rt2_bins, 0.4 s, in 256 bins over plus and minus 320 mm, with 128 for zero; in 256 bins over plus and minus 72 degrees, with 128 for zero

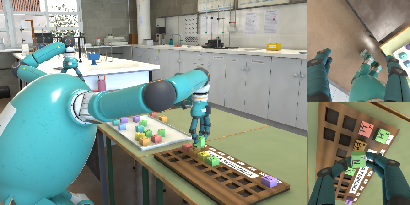R 445 -401 854, 1 0 -100, 94 34 1, 31, tips 0 -25 146, 12 23 146, -12 23 147. L 221 462 979, -1 1 -100, 69 -72 -1, 126, tips 0 75 145, 12 -74 147, -12 -74 147. Base. Camera -267 -1229 1251, 51 83 -23, 85 -53 -2

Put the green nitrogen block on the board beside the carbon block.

0 125 88 122 128 128 98 223 128 128 128 128 128 128 128 128 128 128 128 128 128 128 128 0 128 128 128 128 128 128 128 128 128 128 128 128
